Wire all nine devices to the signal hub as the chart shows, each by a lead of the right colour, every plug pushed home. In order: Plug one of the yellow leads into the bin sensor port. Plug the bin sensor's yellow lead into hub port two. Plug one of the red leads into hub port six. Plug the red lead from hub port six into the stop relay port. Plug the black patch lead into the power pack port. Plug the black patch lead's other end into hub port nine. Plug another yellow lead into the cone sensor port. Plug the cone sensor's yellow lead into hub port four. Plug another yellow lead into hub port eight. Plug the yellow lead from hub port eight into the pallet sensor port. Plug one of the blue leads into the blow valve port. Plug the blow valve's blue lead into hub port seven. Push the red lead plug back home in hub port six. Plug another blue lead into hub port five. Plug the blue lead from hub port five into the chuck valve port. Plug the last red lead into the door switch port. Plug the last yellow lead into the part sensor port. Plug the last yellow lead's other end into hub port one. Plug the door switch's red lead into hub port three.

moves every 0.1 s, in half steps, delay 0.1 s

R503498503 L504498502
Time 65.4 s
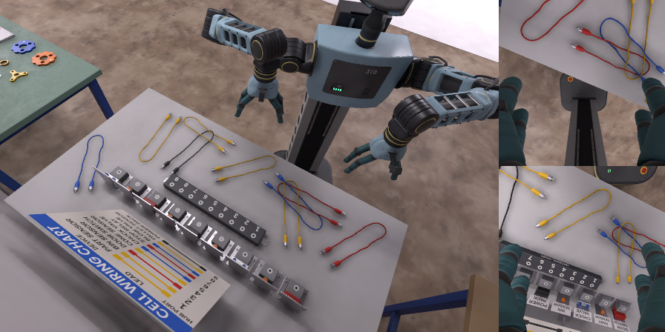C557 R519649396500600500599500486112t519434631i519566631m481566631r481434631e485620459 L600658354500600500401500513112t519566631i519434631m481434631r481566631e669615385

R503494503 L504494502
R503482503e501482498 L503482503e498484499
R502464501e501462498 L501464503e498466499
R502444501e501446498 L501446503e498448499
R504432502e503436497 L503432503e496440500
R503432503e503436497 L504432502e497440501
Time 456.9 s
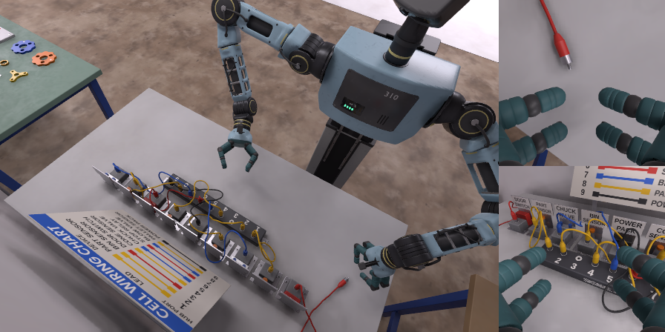C557 R502690371489534407401500512063t519460623i519540623m481540623r481460623e494609464 L605717296487599501474496597025t519521609i519479609m481479609r481521609e686655320

L516534494498496480500
hold
hold
hold
hold
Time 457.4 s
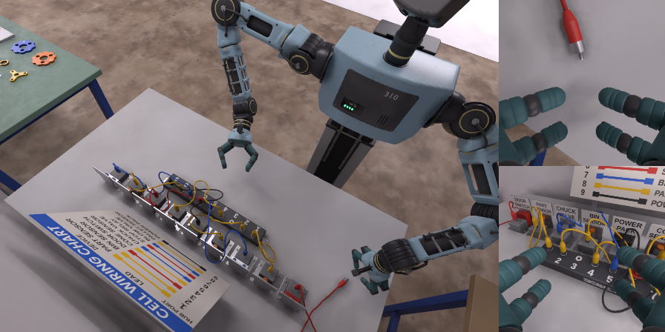C557 R502690371489534407401500512063t519460623i519540623m481540623r481460623e494609464 L608723295499600500471500596025t519521609i519479609m481479609r481521609e680659319

L496500498500498500500
L488498493500496500500
L472498484500486500500
L455498477500476500500
L445498470500464500500
L439498465500456500500
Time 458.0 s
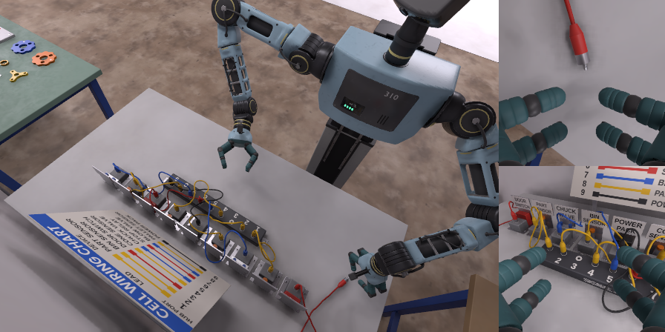C557 R502690371489534407401500512063t519460623i519540623m481540623r481460623e494609464 L604723293500600500466500594025t519521609i519479609m481479609r481521609e676660319

L439498465498454499500
L442498467498460499500
L454498476498472499500
L467498482498484499500
L481498490
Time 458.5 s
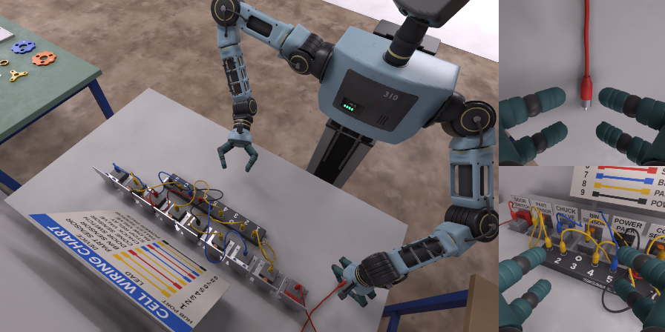C557 R502690371489534407401500512063t519460623i519540623m481540623r481460623e494609464 L592723286500600501441500581025t519521609i519479609m481479609r481521609e662663317

hold
hold
hold
hold
L501514503
L501528503499502502500
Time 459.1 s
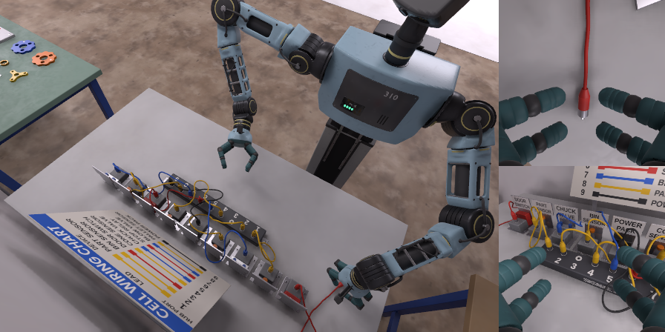C557 R502690371489534407401500512063t519460623i519540623m481540623r481460623e494609464 L589722284501600500439500579025t519521609i519479609m481479609r481521609e659663316

L498544504499504502500
L498552504499506502500
L498550504
L500544504
L501532503499502502500
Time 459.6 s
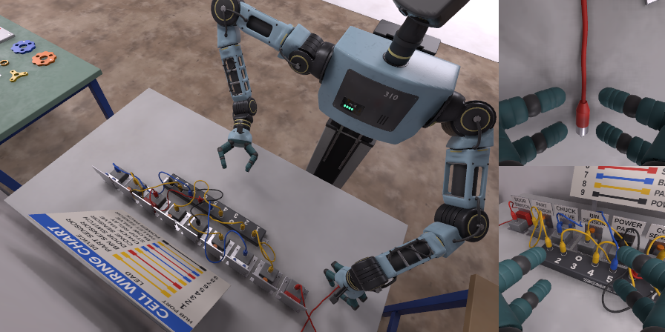C557 R502690371489534407401500512063t519460623i519540623m481540623r481460623e494609464 L589730285500600500441500580025t519521609i519479609m481479609r481521609e657665318

L501520503t500495500i500505500m500505500r500495500
L502512501
Lt500495500i500505500m500505500r500495500
L502504501t500495500i500505500m500505500r500495500
Lt500495500i500505500m500505500r500495500
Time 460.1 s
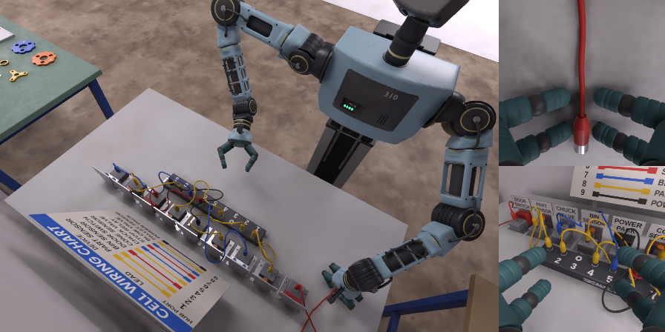C557 R502690371489534407401500512063t519460623i519540623m481540623r481460623e494609464 L589735285500600500441500581016t519516609i519483609m481484609r481517609e656667319

L502504501t500495500i500505500m500505500r500495500
L502506501t500495500i500505500m500499500r500501500
Lt500495500i500505500r500501500
Lt500495500i500505500
Lt500495501i500505501
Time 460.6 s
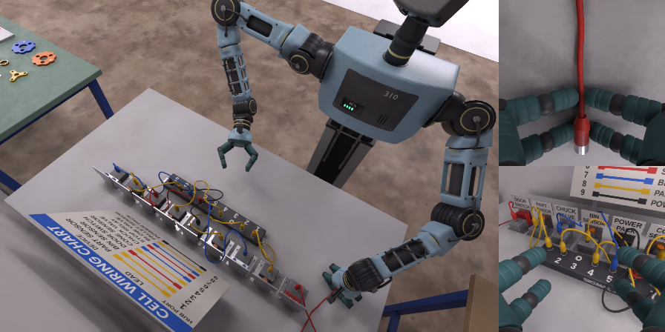C557 R502690371489534407401500512063t519460623i519540623m481540623r481460623e494609464 L588735285500600500441500581002t519509609i519490609m481486608r481514608e656667319

L504508500t500499499i500502499m500502499r500498499
Lt500494495i500509493m500510494r500490494
Lt500490491i500515487m500516489r500484489
Lt500489491i500516486m500516488r500484488
hold
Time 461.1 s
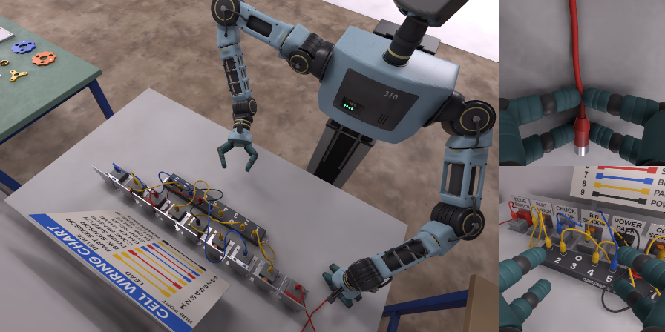C557 R502690371489534407401500512063t519460623i519540623m481540623r481460623e494609464 L588735285499600499441500581000t519507608i519492608m481487607r481512608e656667319

Li500515488
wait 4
L501496503
L498484506
L492458509497500507500
L484434517491500516500e536486491
L477420525482502532500
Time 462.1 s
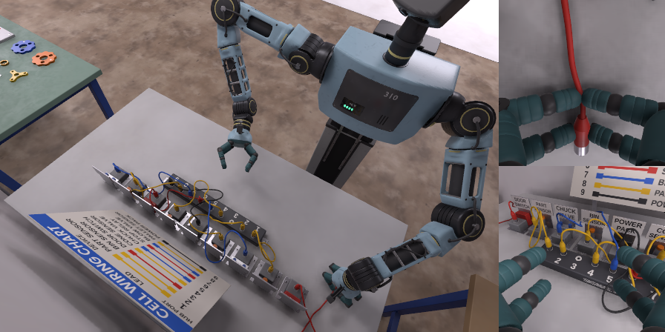C557 R502690371489534407401500512063t519460623i519540623m481540623r481460623e494609464 L588733285499600499441500581000t519507608i519492608m481488607r481512607e657667319

L472420531475504544500
L465424537467506553500
L462430543461506555500
L457434549455508555500t500491493
L455436555453508554500
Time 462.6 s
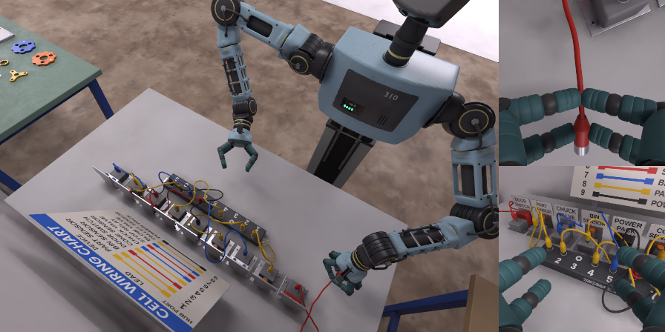C557 R502690371489534407401500512063t519460623i519540623m481540623r481460623e494609464 L581718291471594482444499583000t519505607i519493607m481488607r481512607e671665320

L455438561451510549500
L453440565452508543500
L454442567451506538500
L453444569454504533500
L455444570454498531500e481546544
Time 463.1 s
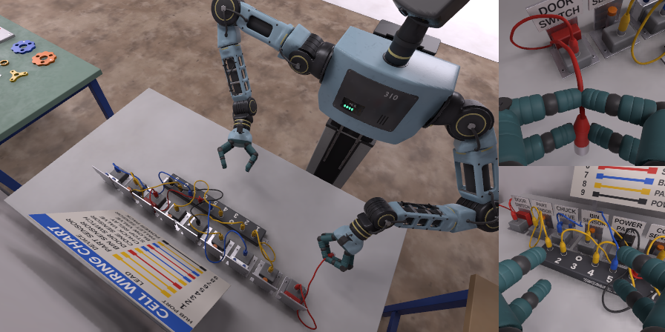C557 R502690371489534407401500512063t519460623i519540623m481540623r481460623e494609464 L571706302443570457447509584000t519505607i519494607m481488607r481512607e679669328

L456444568458492528500
L461446566461484531500
L465448563466478534500
L470452561469474537500
L471454559472472540500e449550570
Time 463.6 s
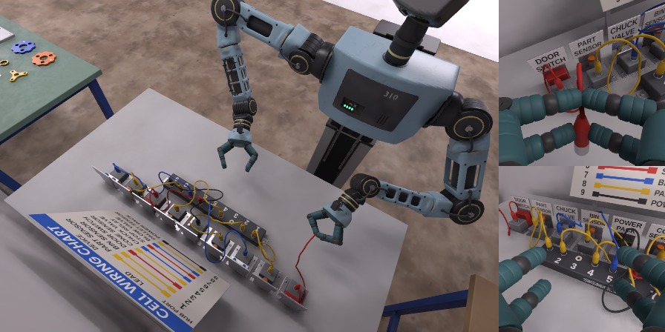C557 R502690371489534407401500512063t519460623i519540623m481540623r481460623e494609464 L563695314435543437439521577000t519505607i519494607m481488607r481512607e674680338

L473456558474470546500e444544570
L472454560476468551500e439538568
L468452565480470552500
L468454567483476549500
L471462557489484537500
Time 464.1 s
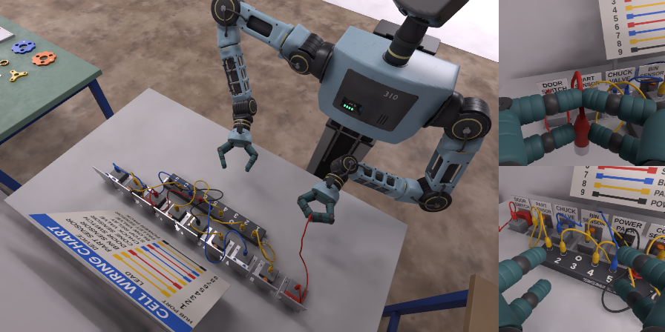C557 R502690371489534407401500512063t519460623i519540623m481540623r481460623e494609464 L557685325442512420420510559000t519505607i519494607m481488607r481512607e662688352

L478472543
L487482525
hold
hold
hold
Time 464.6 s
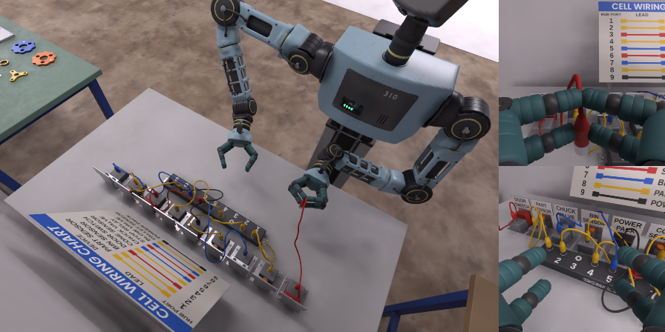C557 R502690371489534407401500512063t519460623i519540623m481540623r481460623e494609464 L552680333447500415415500553000t519505607i519494607m481488607r481512607e654691358

hold
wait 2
B500495500
B499484500
B499472500
B498461500
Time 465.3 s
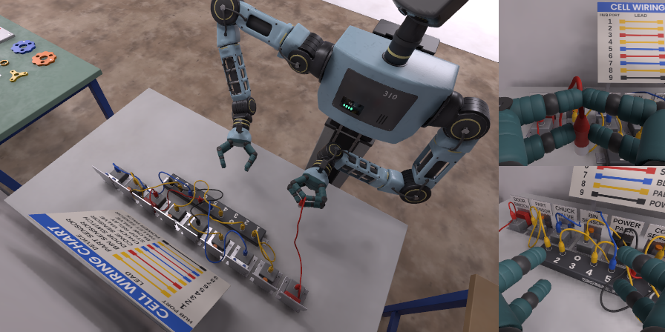C557 R501690372488534407401500512063t519460623i519540623m481540623r481460623e491609466 L551679334447500415415499553000t519505607i519494607m481488607r481512607e652691360

B498452500
B498447500
B498447499
Lt500491493 B498449499
B498455500
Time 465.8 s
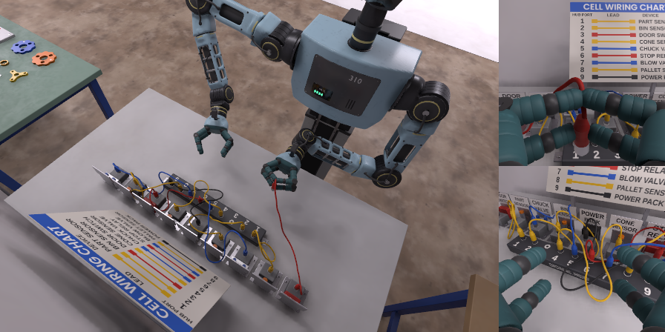C557 R479690387489534407401501512063t519460623i519540623m481540623r481460623e470609480 L528679349447500415415500553000t519505607i519494607m481488607r481512607e631691374

B498463500
B499475500
B499487500
hold
hold
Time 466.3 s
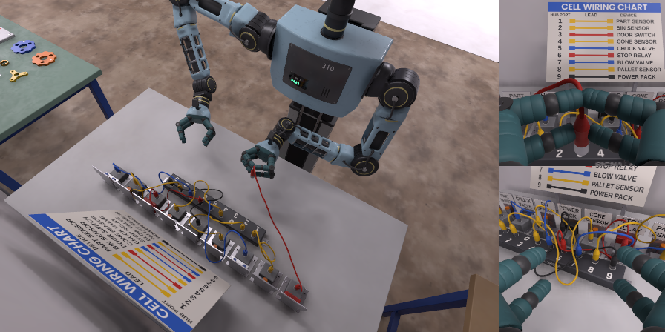C557 R464690397489534407401501512063t519460623i519540623m481540623r481460623e456609490 L514679359447500415415500553000t519505607i519495607m481488607r481512607e617691383

hold
hold
hold
hold
R504498500500500500500
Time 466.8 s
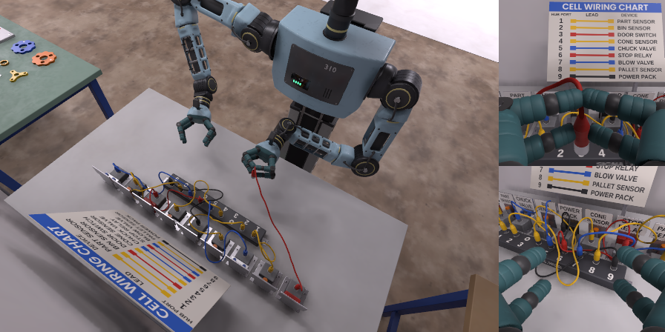C557 R465690397488534407401500512063t519460623i519540623m481540623r481460623e456609490 L514680359447500415415500553000t519505607i519495607m481488607r481512607e617691384

hold
hold
R502498501
hold
hold
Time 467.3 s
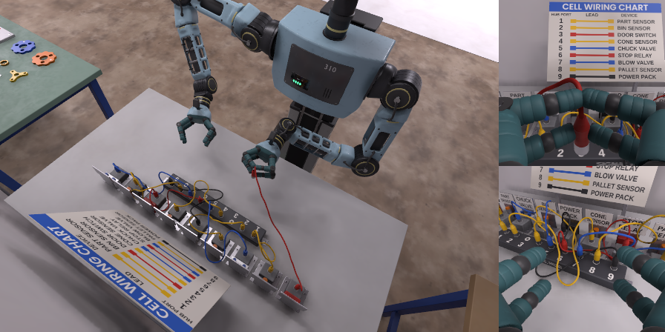C557 R465690397489534407401501512063t519460623i519540623m481540623r481460623e456609490 L515679359447500416416500553000t519505607i519495607m481488607r481512607e617691384

hold
hold
hold
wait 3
L499504497500502494500
L496512494504506486500
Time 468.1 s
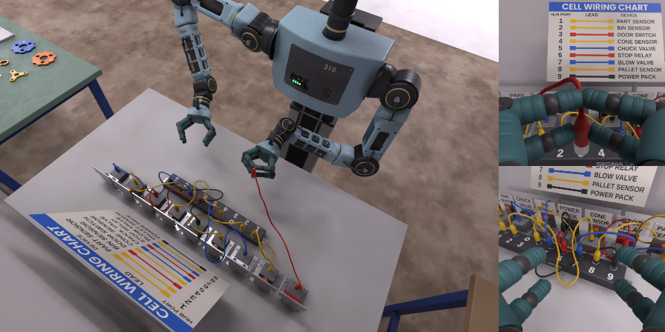C557 R465690397489534407401501512063t519460623i519540623m481540623r481460623e456609490 L515679359447500416416500553000t519505607i519495606m481488607r481512607e617691384

L492518492506514470500
L489522491510524456500
L488522493511532448500
L486522496513540445500
L487522499512544446500e511484448
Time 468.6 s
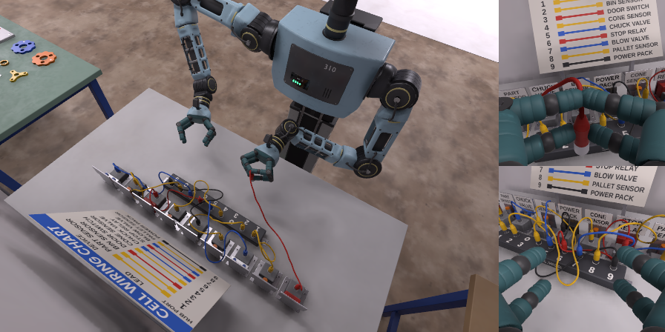C557 R465690397489534407401501512063t519460623i519540623m481540623r481460623e456609490 L512683357440515422423514562000t519505607i519495606m481488607r481512608e618690381

L489522500512548451500i500513490e511478437
L491522501512552457500e514474430
L493520501514556462500m500515489e516468426
L492518503513558469500e522462422
L495518502513560475500e525454421
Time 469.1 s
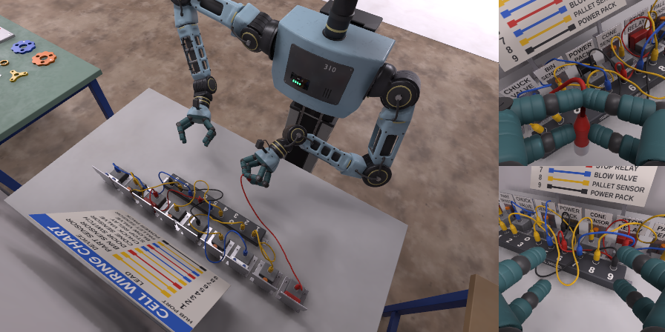C557 R465690397489534407401501512063t519460623i519540623m481540623r481460623e456609490 L509689358428543446455530584000t519505608i519495607m481488607r481512608e621686370

L497518503513562484500r500484488e533448423
L499518502514562493500e538442425
L500516500516560503500e543438429
L501514498517558511500i500514488
L503512497517552520500
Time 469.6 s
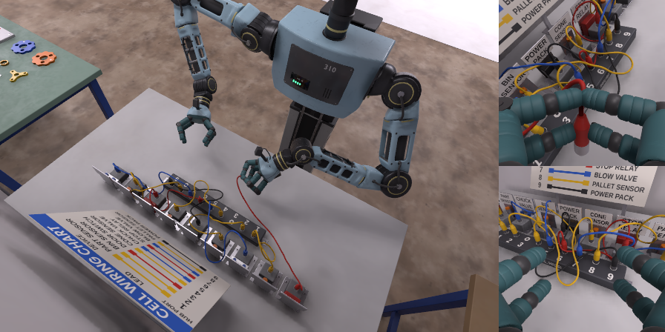C557 R465690397489534407401501512063t519460623i519540623m481540623r481460623e456609490 L507693359418555483497526597000t519506608i519494608m481488608r481512608e627676355

L504510495516546529500
L505510493516536535500
L504510491514526539500
L504510486514514543500
L503512482513502542500
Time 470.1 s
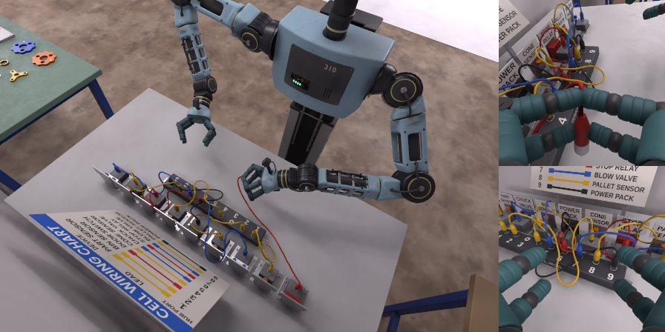C557 R465690397488534407401501512063t519460623i519540623m481540623r481460623e456609490 L507696360409539516524518595000t519506608i519494608m481488608r481512608e633665345

L504514476514488545500
L505514478515478547500
L503514484515466547500
L500516485514454543500
L498518484515442532500
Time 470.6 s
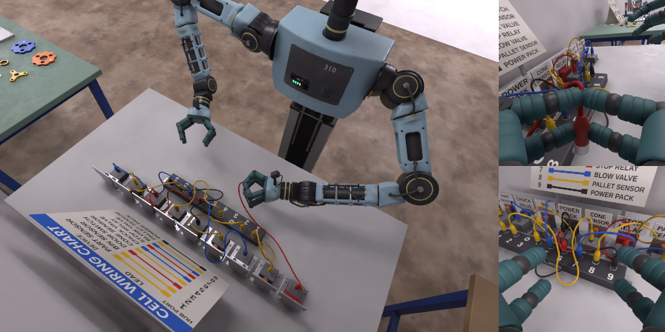C557 R465690396488534407401501512063t519460623i519540623m481540623r481460623e456609490 L507697357401507512513515598000t519506608i519494608m481488608r481512608e630660341

L497518481515434521500
L498518480515430511500e492590601
L496520479514428502500e480578598
L496520479515426495500e464568596
L494520478515424489500e449562596
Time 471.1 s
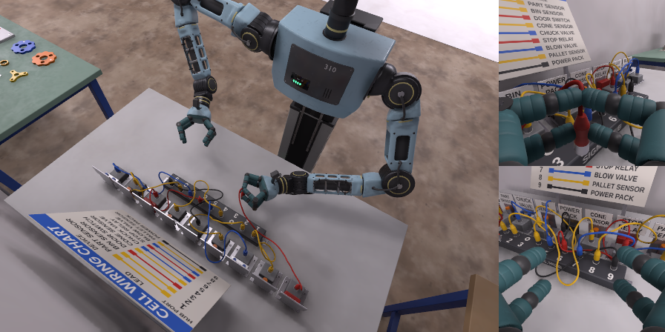C557 R465690397489534407401501512063t519460623i519540623m481540623r481460623e456609490 L505700352405493470470505595000t519506608i519494608m481488608r481512608e629679359

L491520475514424487500
L489522469512424488500
L483526458507428494500
L478528449501436503500
L475526446498456504500
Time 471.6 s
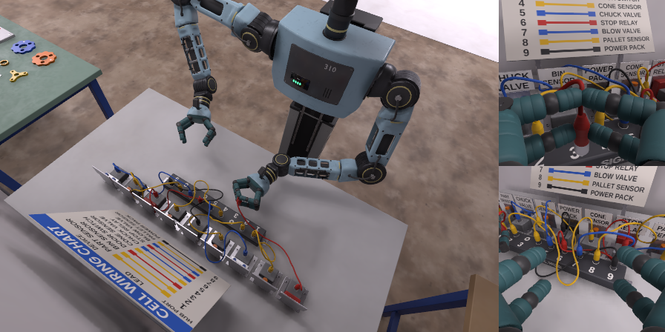C557 R465690397488534407401501512063t519460623i519540623m481540623r481460623e456609490 L503705344431502427427501569000t519506608i519494608m481488608r481512608e616689376

L472522447498476504500
L479514458
L485508470
hold
hold
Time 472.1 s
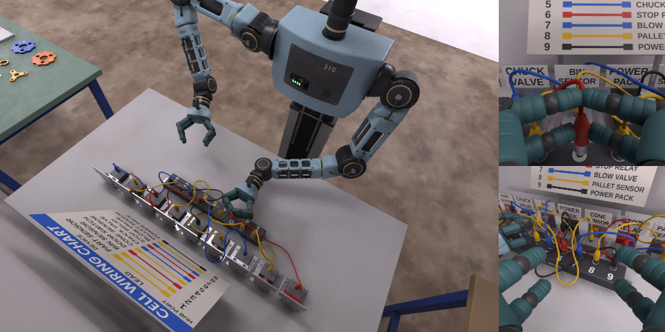C557 R465690397488534407401501512063t519460623i519540623m481540623r481460623e456609490 L499709335447500415415501553000t519506608i519494608m481488608r481512608e602688380

hold
hold
hold
hold
L501502498
L500506496501500503500
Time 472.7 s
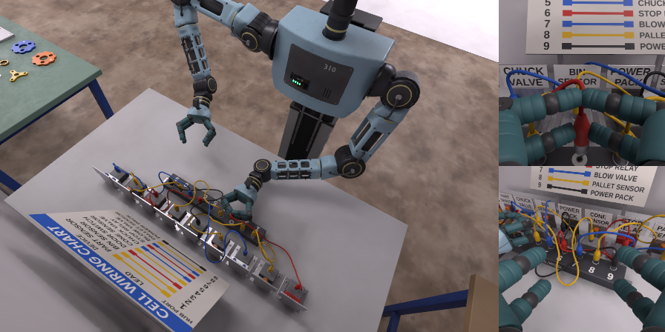C557 R465690397489534407401501512063t519460623i519540623m481540623r481460623e456609490 L498709334447500415415500553000t519506608i519494608m481488608r481512608e601688380

L500510494
L501512492
L502512494
L503512497
L503512499
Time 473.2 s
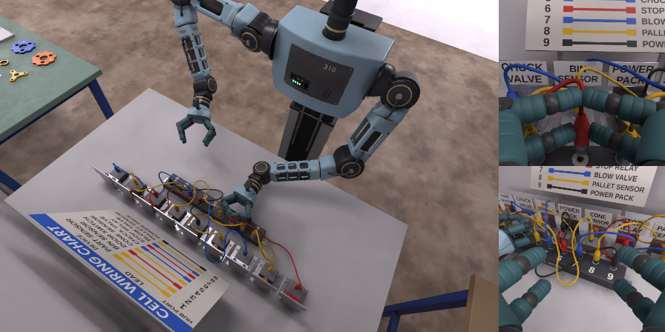C557 R465690397489534407401501512063t519460623i519540623m481540623r481460623e456609490 L498711333447500415415499553000t519506608i519494608m481488608r481512608e600687379

L502512501
L502514501
L504516502
L504516502502500501500e493498495
L504518502
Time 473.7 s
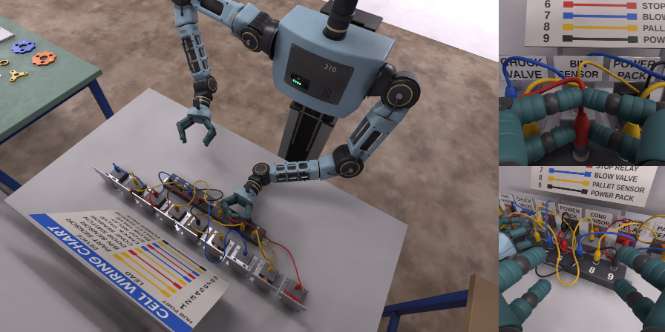C557 R465690397489534407401501512063t519460623i519540623m481540623r481460623e456609490 L498714333447500415415499553000t519506608i519494608m481488608r481512608e599687380

L502520501
L504522502
L502518501
hold
L502510501
